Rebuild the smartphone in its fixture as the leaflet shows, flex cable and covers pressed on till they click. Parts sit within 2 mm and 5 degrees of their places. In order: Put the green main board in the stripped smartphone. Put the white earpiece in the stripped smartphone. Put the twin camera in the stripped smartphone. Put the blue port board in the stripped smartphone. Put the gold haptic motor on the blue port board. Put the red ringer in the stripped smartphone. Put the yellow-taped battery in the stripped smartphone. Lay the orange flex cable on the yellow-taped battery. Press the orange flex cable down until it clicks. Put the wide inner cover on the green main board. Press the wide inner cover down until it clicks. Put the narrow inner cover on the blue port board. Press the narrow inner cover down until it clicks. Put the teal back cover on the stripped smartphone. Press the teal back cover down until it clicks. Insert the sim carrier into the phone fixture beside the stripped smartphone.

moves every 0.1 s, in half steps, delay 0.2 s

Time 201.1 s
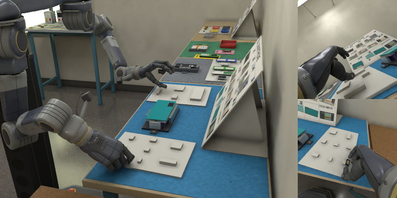C523 R471630438515588545591505460021t516522607i517572608m506543575r490541566l479539560e388621468 L514611556578541453465591522061t515491624i524415625m507415625r490460566l479461559e437569641

Rt501504500i501496500
Rt501505500i501495500
Ri501495500
Ri500495500
Rt500502500i500495500
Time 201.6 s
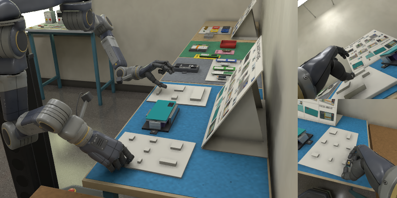C523 R471630438514588545591505460016t517525607i517569608m506543575r490541566l479539560e388621468 L514611556578541453465591522061t515491624i524415625m507415625r490460566l479461559e437569641

Rt500502500i500495500
Rt500503500i500495500
Rt500503500i500495500
Rt500504500i500495500
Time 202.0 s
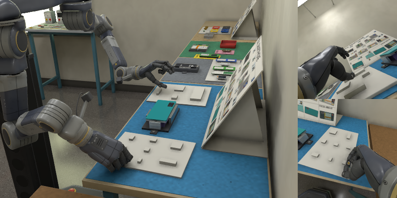C523 R471630438514588545591505460010t517528607i518563608m506543574r490541566l479539560e388621468 L514611556578541453465591522061t515491624i524415625m507415625r490460566l479461559e437569641

Rt500504499i500495500
Rt500498499i500495500
Ri500495500
Rt501500500i500499500
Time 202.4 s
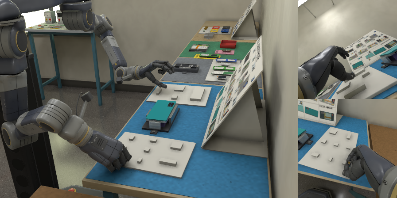C523 R471630438515588545591505460003t517532607i518557608m506543574r490541566l479539560e388621468 L514611556578541453465591522061t515491624i524415625m507415625r490460566l479461559e437569641

Rt501504499i501498498m500501498r500500498l500500499
Rt501505499i501497498m500500497r500500497l501500497
Rt500504499i501496498m500500497r500500497
Rm500500497r500500497l501501497
